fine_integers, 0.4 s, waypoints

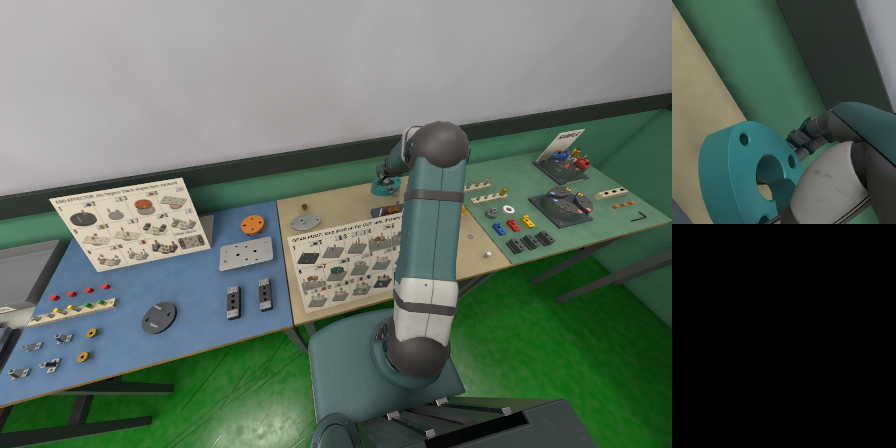R 679 -199 155, 4 -33 -94, 99 11 0, 83, tips 16 -2 125, 21 96 126, 4 97 125. Base. Camera 14 158 818, 59 -12 -80, -20 -98 0
67871,-19899,15484,19194,21342,-3222,8325,1579,-189,12485,2132,9609,12560,393,9664,12548,0,0,0

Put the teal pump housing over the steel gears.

61442,-22181,15815,19825,20767,-3528,6837,1510,2907,12478,2029,7586,12659,409,8669,12532,-14,0,-4
